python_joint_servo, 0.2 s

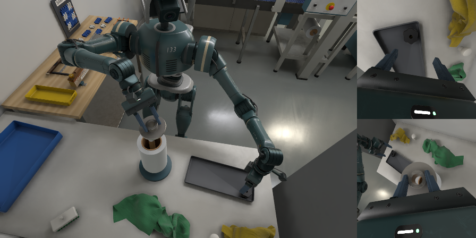R joints 108 13 -84 84 -83 66 31, 507 105 396, 30 51 -80, 71 -68 -17, 42. L joints 37 48 -4 67 -130 100 54, 503 527 123, 17 -10 -98, 90 -39 19, 92. Torso joints 429. Base. Camera 855 284 938, -59 -14 -80, -27 96 3
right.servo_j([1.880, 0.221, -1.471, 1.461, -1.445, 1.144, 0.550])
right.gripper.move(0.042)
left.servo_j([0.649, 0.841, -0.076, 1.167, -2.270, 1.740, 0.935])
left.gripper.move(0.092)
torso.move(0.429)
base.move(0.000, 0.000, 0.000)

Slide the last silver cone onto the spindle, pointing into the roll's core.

right.servo_j([1.893, 0.256, -1.514, 1.565, -1.529, 1.125, 0.552])
right.gripper.move(0.032)
left.servo_j([0.752, 0.819, -0.205, 0.989, -2.353, 1.716, 0.843])
